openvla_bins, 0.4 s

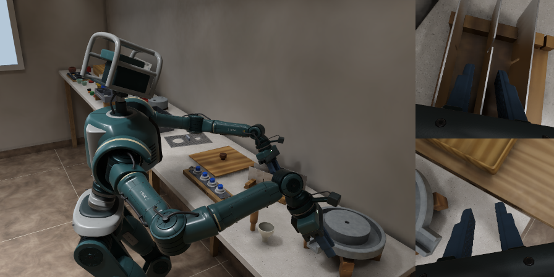R 310 278 867, 56 81 17, -27 37 -89, 27. L 306 157 1490, 44 90 -2, -62 28 -73, 27. Base. Camera 777, 4 -92 -39

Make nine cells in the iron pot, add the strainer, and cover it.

128 128 128 128 128 128 62 128 128 128 129 128 129 0 128 128 128
